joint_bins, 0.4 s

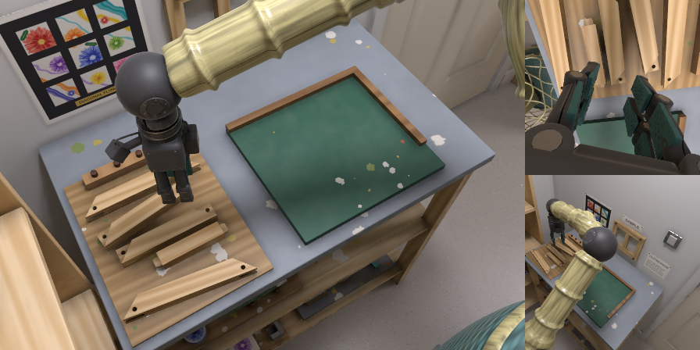R joints 134 11 59 97 -46 -71 11, 665 123 187, -1 0 -100, 82 -57 -1, 42. Torso joints 481. Base. Camera 232 304 890, 41 -36 -84, -66 -75 0

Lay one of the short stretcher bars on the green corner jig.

103 109 139 112 110 128 66 97 129 128 128 128
